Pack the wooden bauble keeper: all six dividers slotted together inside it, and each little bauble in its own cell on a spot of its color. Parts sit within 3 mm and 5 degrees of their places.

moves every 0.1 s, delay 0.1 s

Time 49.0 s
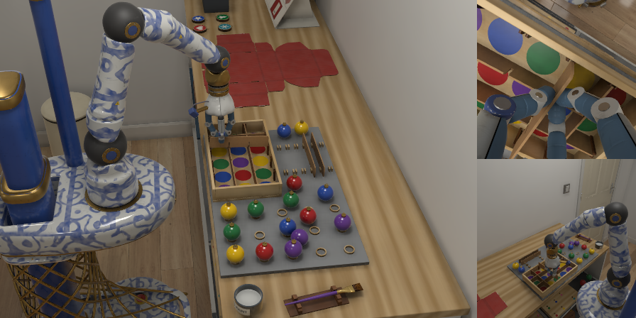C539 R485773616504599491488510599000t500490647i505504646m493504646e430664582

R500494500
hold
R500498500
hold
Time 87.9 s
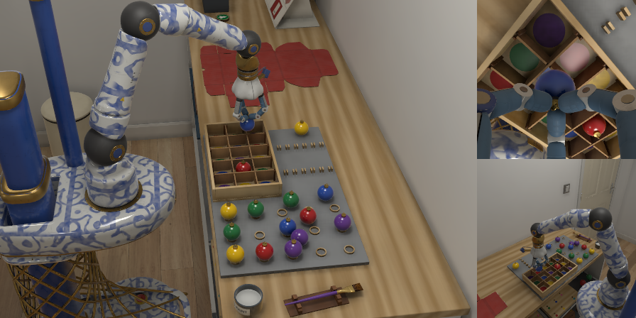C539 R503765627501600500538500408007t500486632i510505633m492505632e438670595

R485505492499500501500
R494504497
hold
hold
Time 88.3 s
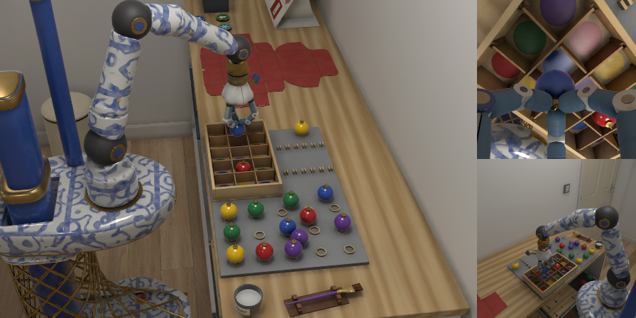C539 R497767624500600499538499408007t500486632i510505633m492505632e433667592

hold
R501506499
R502512498
R502518498501500499500
R500521499
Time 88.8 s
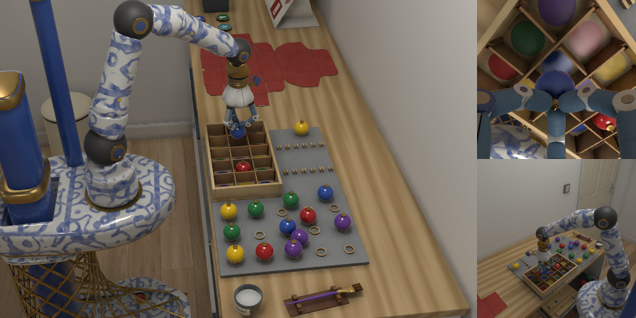C539 R498769624500600499538499408007t500486632i510505633m492505632e435668593

R500520499
R500517500
R500512500
R500507499
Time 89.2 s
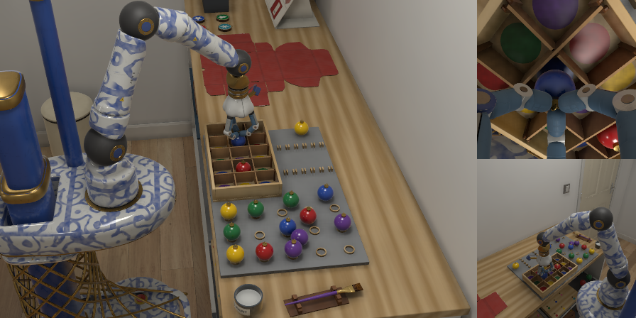C539 R498777624501600500538500408007t500486632i510505633m492505632e437669595

R500503499
R500501500i493495495m506496496
hold
hold
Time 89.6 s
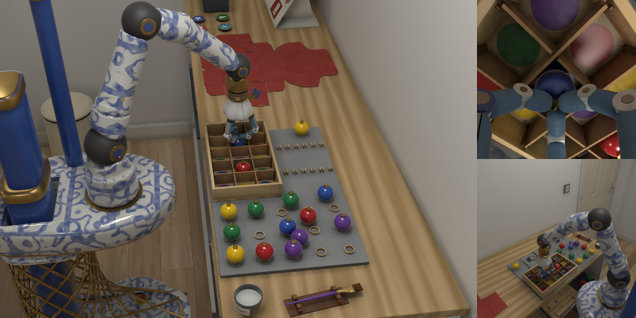C539 R498780624501600500538500408007t500486632i509505633m492504632e438670596

Rt500504498i495496496m505497497
R500501500t500501499i498499499m502499499
Rt500499500i501500500m499500500
Rt500498500i501501500m499501500
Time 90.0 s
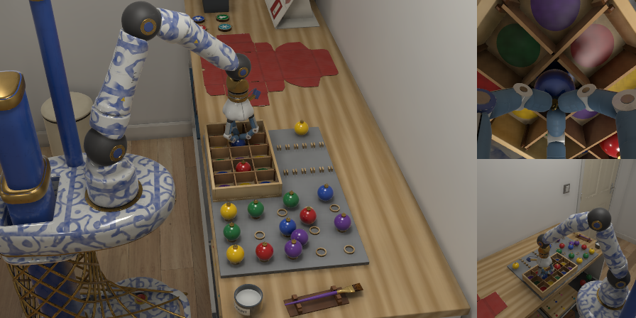C539 R498780624501600500538500408007t500486632i510505633m492504633e438670596

Rt500498500i502501500m498501500
Rt500498500i502502500m498502500
Rt500494500i507504500m492505500
Rt500496500
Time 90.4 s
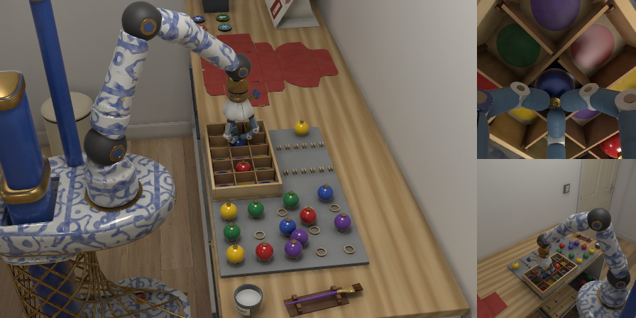C539 R498780624501600500538500408011t500484633i511506633m490505633e438670596

hold
hold
R500492497t500497500i503502500m496502500
R501484492t500493500i506504500m493504500
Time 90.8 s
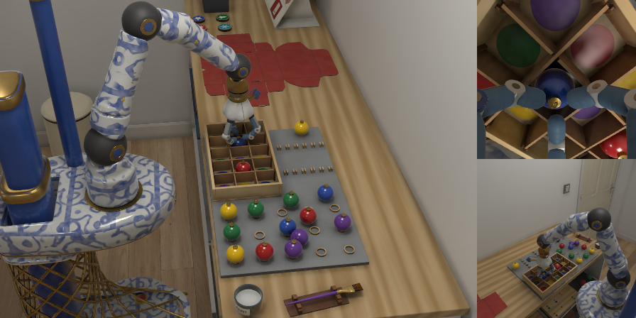C539 R498780624501600500538500408024t500480633i517510633m483510633e438670596

R504482477
R507486462
R509492452
R510496448
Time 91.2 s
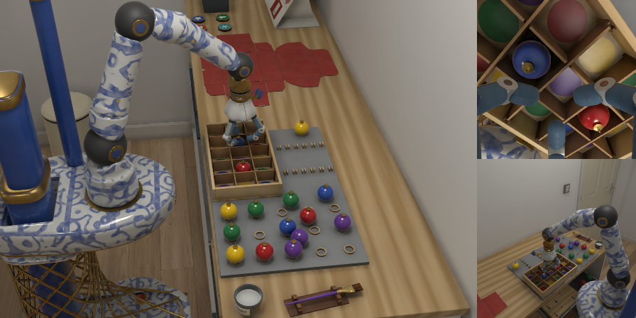C539 R499774614501600500538500408037t500473633i522513633m477513633e436667590

R510499445
R510499445
R509499446
R510500446
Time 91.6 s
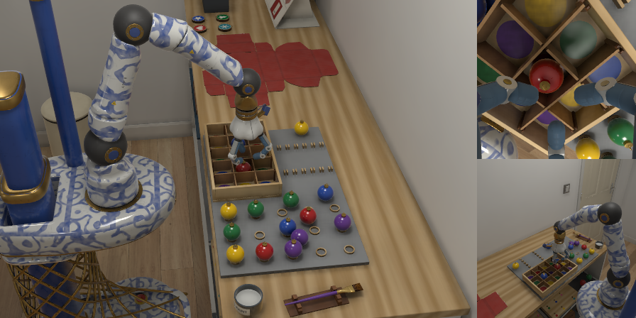C539 R503773592501600501538500408038t500473633i523514633m476514633e436666583

R510500446499500501500
R510500448
R509501451e513504494
R508502456e513504495
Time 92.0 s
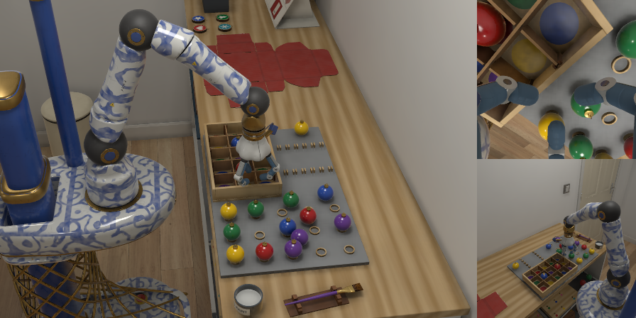C539 R508773566500600500538500408038t500473633i523514633m476514633e440667578

R506502468e511504495
R503503479
R501502490
R501500497
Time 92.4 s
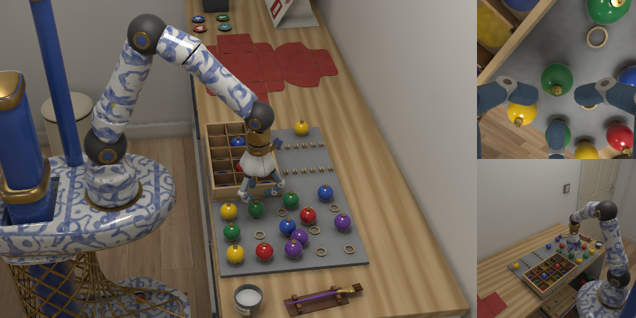C539 R510774553500600500538500408038t500473633i523514633m476514633e445669576

hold
hold
R498506500t500504500i497498500m503499500
R497512500t500506500i495497500m505497500
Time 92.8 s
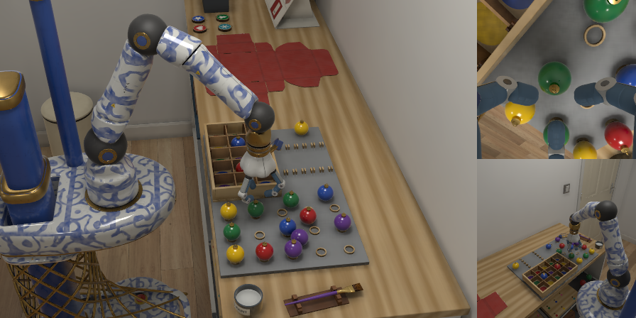C539 R510774553500600500538500408038t500473633i523514633m476514633e445669576

R498514500
R499513501t500504500i495497500m505497500
R500512501i495497500m505497500
R500510500t500503500i495497500m505497500
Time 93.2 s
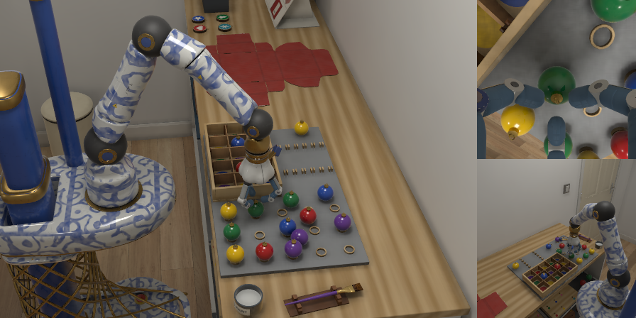C539 R509779553500600500538500408027t500479633i518511633m481511633e447670576

Rt500503500i495497500m505497500
R499501500t500504500i495497500m505497500
Rt500504500i495497500m505497500
R500500500t500504500i495497500m505497500
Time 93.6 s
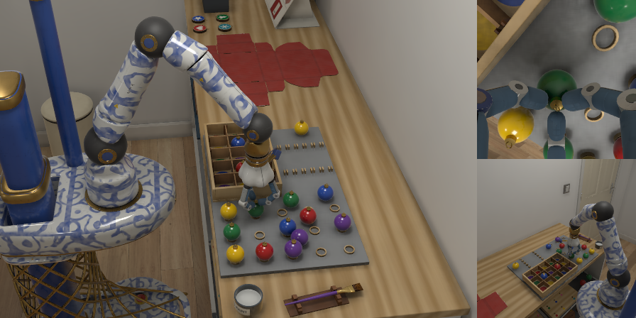C539 R509782553500600500538500408014t500483633i512507633m487507633e449671576

Rt500505500i495497500m505497500
Rt500505500i496497500m505497500
Rt500501499i498499499m502499498
Rt500502497i496498496m505497496
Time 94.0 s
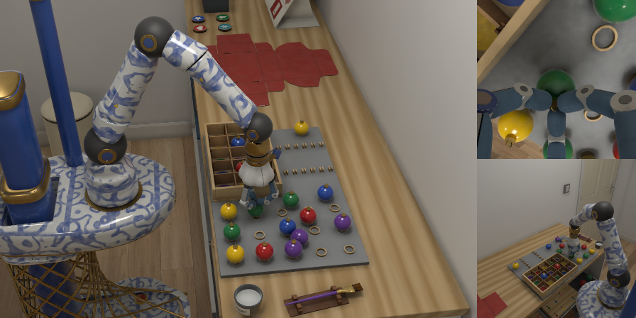C539 R509782553500600500538500408007t500486634i509505634m491505634e449670576

R500500501t500504495i493496493m507496493
R500493501t500505496i493496494
R500483502
R501474507i493496495
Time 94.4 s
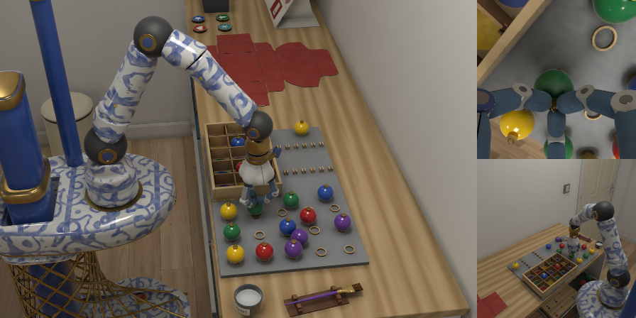C539 R509780554500600500538500408007t500486632i508505632m491505633e448670576

R503469514
R504470524
R506475533
R507484540
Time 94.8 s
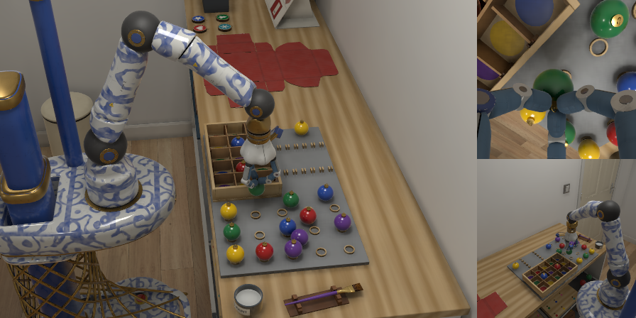C539 R510768561500600500538500408007t500486632i508505632m491505633e441667577

R508491546
R507497548
R508500548500500501500
R508502545
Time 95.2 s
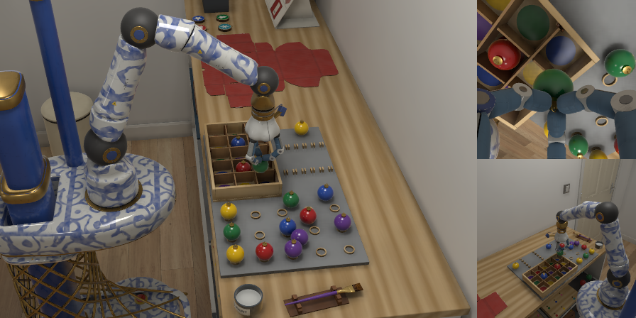C539 R514764581500600499538499408007t500486632i508505632m491505633e440667581

R506504539500500500500
R504505527
R503506517
R501504507500500500500
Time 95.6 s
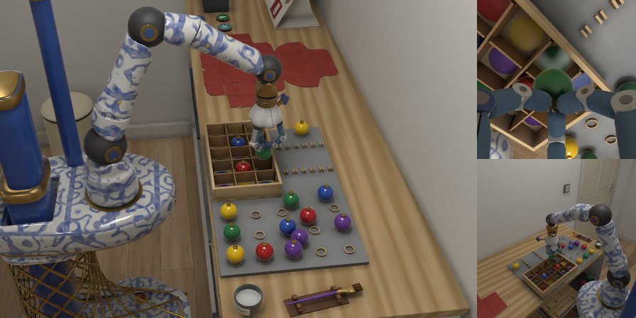C539 R516766595499600499538499408007t500486632i508505632m491505633e443670587

hold
hold
R500500500
R500501500
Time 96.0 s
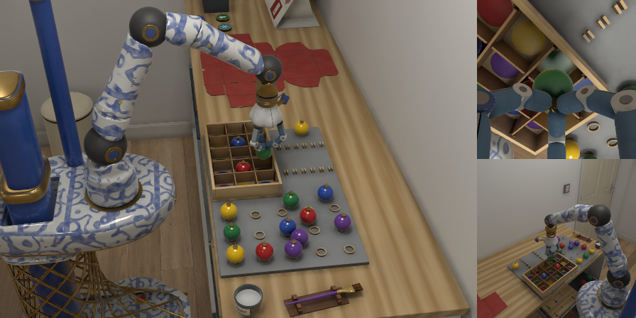C539 R516767596499600498538499408007t500486632i508505632m491505633e444670588

R500506499498500500500
R500512497497500500500
R500518498497500500500
R500521499
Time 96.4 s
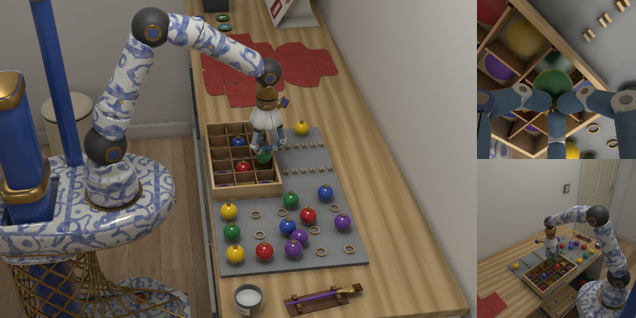C539 R517769596499600496538497408007t500486632i508505632m491505633e445671589

R500521500
R500517500
R499512499
R500508499
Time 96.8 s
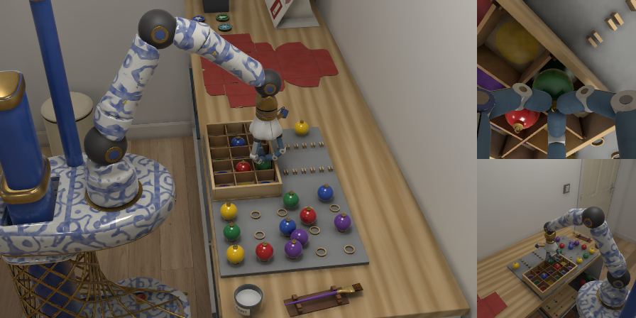C539 R517779596499600495538496408007t500486632i508505632m491505633e449673592

R500504500
hold
hold
hold
Rt500502499i497498498m503498498
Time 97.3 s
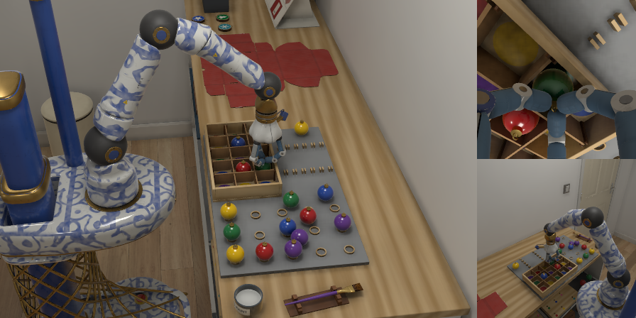C539 R517780595499600495538496408007t500486632i508505632m491505633e449674592

R500501500t500499500i499500500m501500500
Ri501501500m499501500
Rt500498500i502501500m498501500
Rt500498500i503501500m497501500
Rt500497500i503502500m497501500
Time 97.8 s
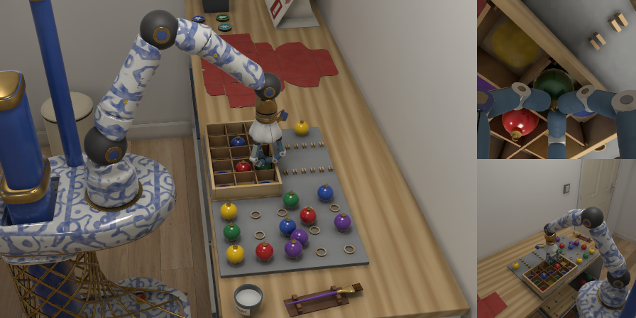C539 R517780596499600495538496408009t500485632i509505632m490506633e450674592

Rt500495500i507504500m493504500
Rt500497500
Ri505503500
hold
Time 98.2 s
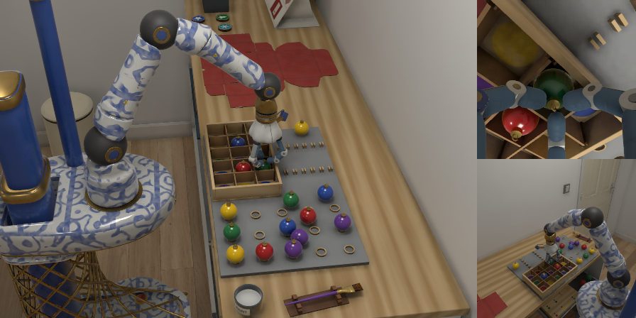C539 R517780596499600495538496408018t500481632i513508632m486508633e450674592

R500497499t500498500i503502500m497502500
R501490498499501500500t500493500i507504500m494504500
R504483494497502499500
R510479485493504498500
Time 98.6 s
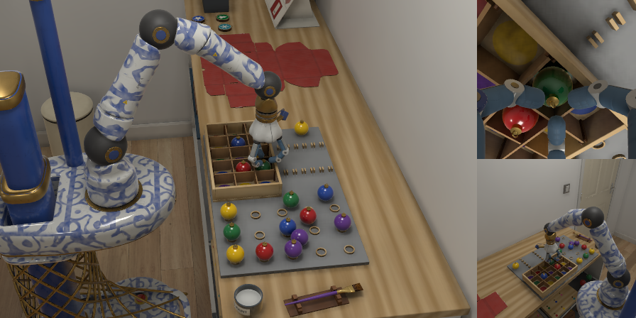C539 R517779595499600494538495408028t500478632i519511632m481511633e449673592

R515480477489506498500m498501500
R519487471487508497500
R520495469486509496500
R520500468486509495500
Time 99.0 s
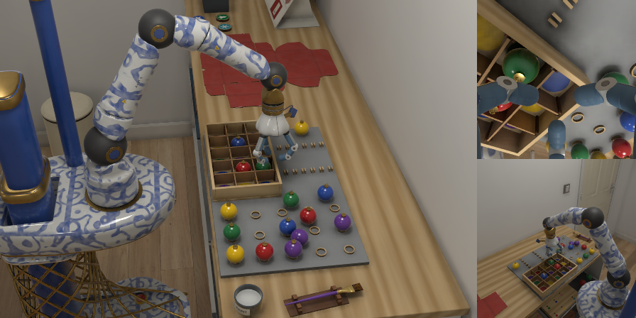C539 R521771588501599483531484406038t500473632i523514632m477514633e449674593

R520504469486508494500
R519510471487507494500
R515514476490506495500
R509514486494503497500
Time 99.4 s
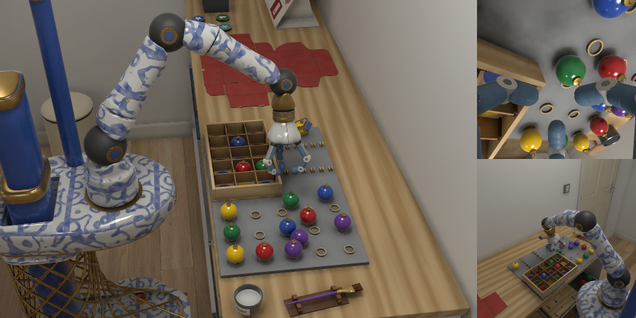C539 R530772574504593464517464408038t500473632i523514632m477514633e455679598

R503512494497501499500
hold
R500502500
hold
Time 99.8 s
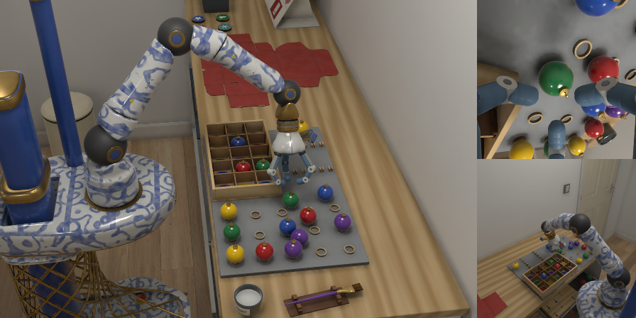C539 R533777568505590457512456411038t500473632i523514632m477514633e458683601

hold
R500492499501500500500
R500484498504500500500
R501483495510500501500
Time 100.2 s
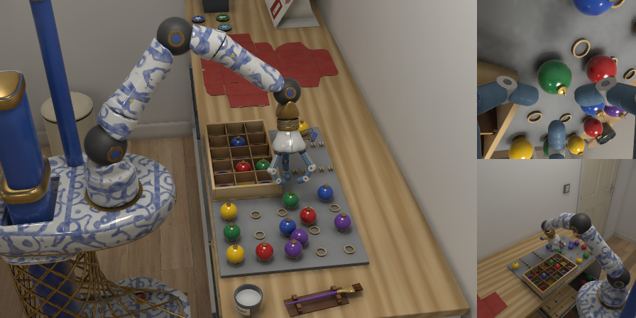C539 R533775568505590458512457410038t500473632i523514632m477514633e458682600

R502487493515501502500
R502493492518501503500
R501498491518500502500
R502502491518500502500
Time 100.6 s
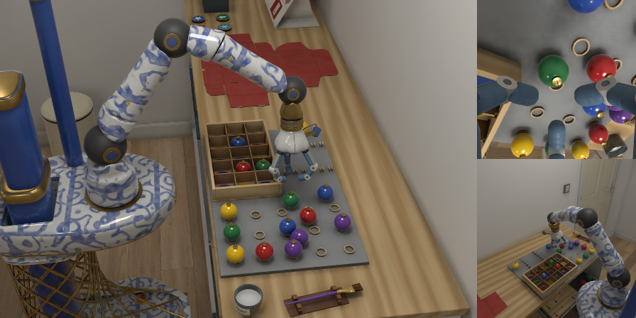C539 R534771566502598478512478403038t500473632i523514632m477514633e458678590

R502506492516500502500
R501509494512500501500
R500510497507500501500
R500507499
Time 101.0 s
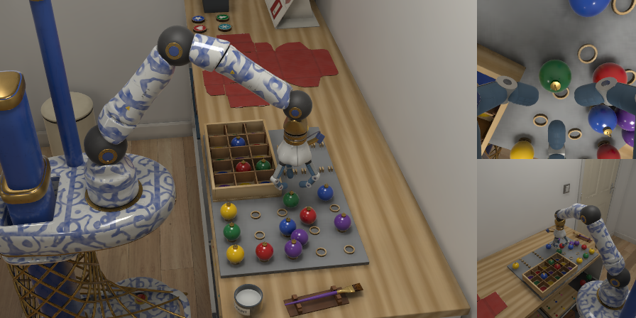C539 R534774563501600498513498401038t500473632i523514632m477514633e461679581

hold
hold
hold
R499505500t500506500i496497500m504497500
R499511500
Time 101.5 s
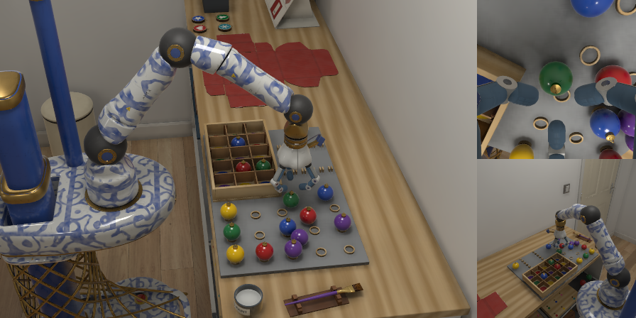C539 R534775563500600500513500401038t500473632i523514632m477514633e462679580

R499514500m505497500
R499514500t500503500i496498500m505497500
R499512500t500502500i496498500m505497500
R500509500t500503500i496498500m505497500
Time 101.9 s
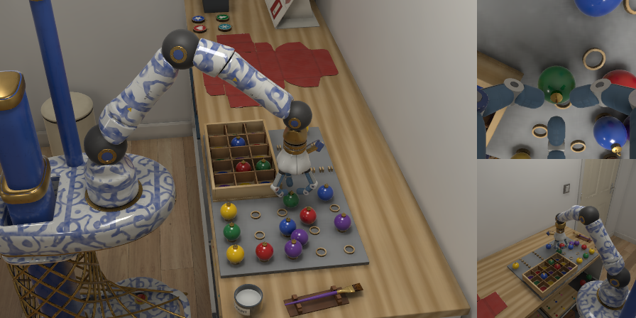C539 R534780563500600500513500401027t500479632i519511632m482510633e464681580

Rt500503500i496498500m505497499
Rt500504500i496498500m505497499
R500500500t500504500i496498500m505497500
Rt500504500i496498500m504498500
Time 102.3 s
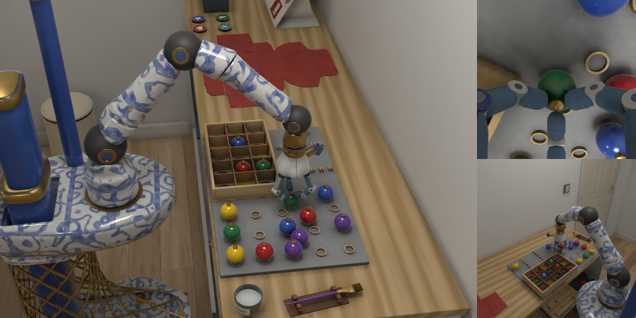C539 R534783563500600500513500401017t500482633i515509632m488507632e465682580

Rt500504500i496498500m504498500
Rt500504500i496497500m504498500
Rt500500499i500499500m501500500
Rt500501499i497498498m503499498
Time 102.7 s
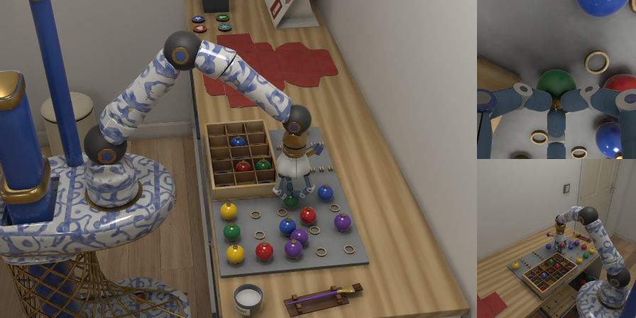C539 R534783563500600500513500401008t500487633i511507633m491505633e465682580

R500500500t500503497i495498496m504498496
R499492500i495498497
R498482502m504498497
R493473506t500503499
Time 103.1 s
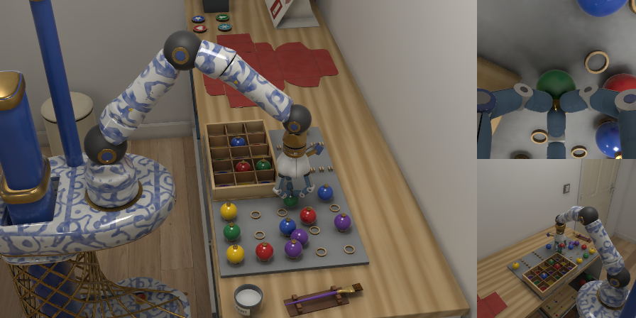C539 R534782563500600500513500401007t500487632i511506632m492504632e464681580

R488469510500499500500
R481470517500498500500
R475475522500498500500t500503498i495497497m505497497
R469483527500497501500t500504498i494496496
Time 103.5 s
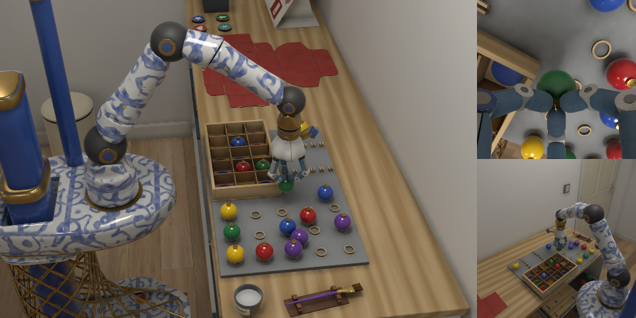C539 R529770568501600500514499401007t500487632i511506632m492504632e455675581

R466489530500497501500t500504497m506497496
R463494533499497501500t500505497i493496495m507496495
R461497534499497501500
R461499534500497501500
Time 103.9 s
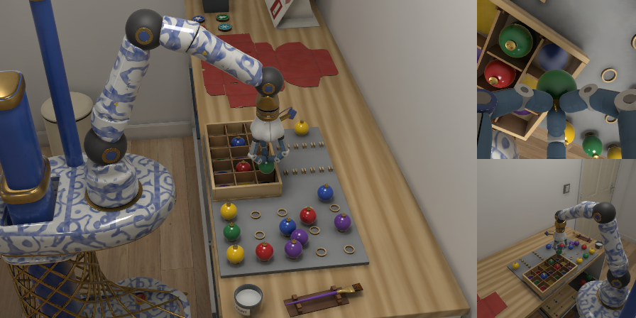C539 R515764580500600499518499402007t500487632i510506632m492504632e441668582

R461500534500496501500
R462500533500496501500
R464501532500497501500t500504497i494496496m505497496
R467502529500498501500m506497496
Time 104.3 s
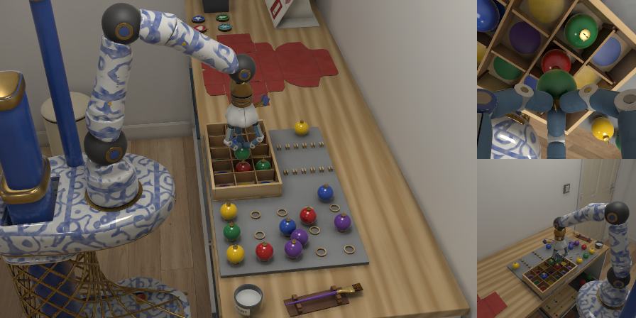C539 R498764595500600498524498403007t500487632i510506632m492504632e428664580

R470504526500498501500t500505497i493496495
R478505519500498501500
R487505511
R494503505
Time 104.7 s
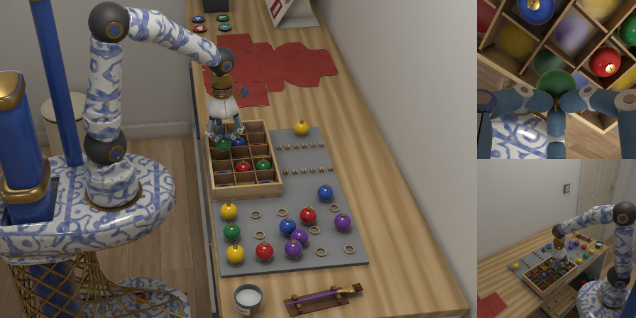C539 R486766606500600498527498404007t500487632i510506632m492504632e423662578

R498501502501499501500
hold
hold
R500506499501501500500
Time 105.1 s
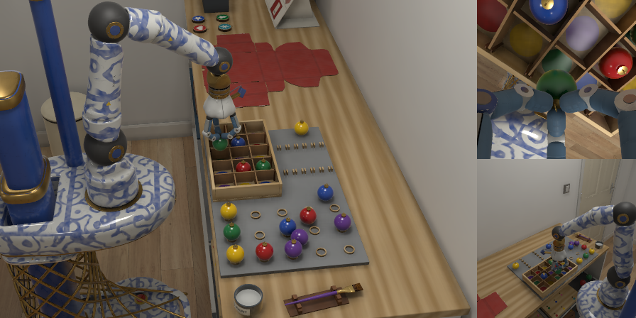C539 R484767607499600498528499404007t500487632i510506632m492504632e423662579

R500513499502501499500
R501519499
R500521499501500500500
R500520500
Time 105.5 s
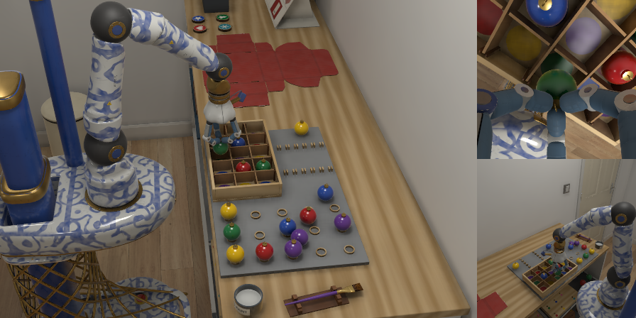C539 R485772607500600500527500404007t500487632i510506632m492504632e424663580

R500517500
R500512500
R500508500
hold
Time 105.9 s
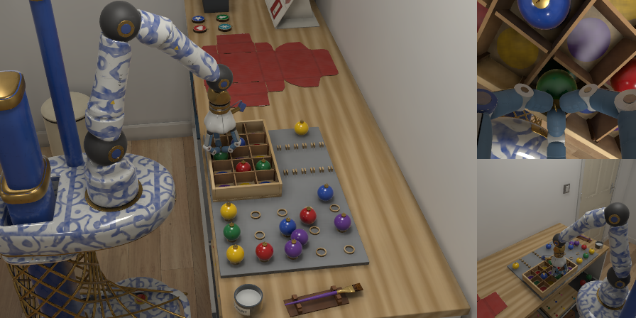C539 R485779607499600501527501404007t500487632i510506632m492504632e428664583

hold
hold
R500500500t500502499i496498498m503498498
R500501500t500499500i499500500m501500500
Ri501500500m499501500
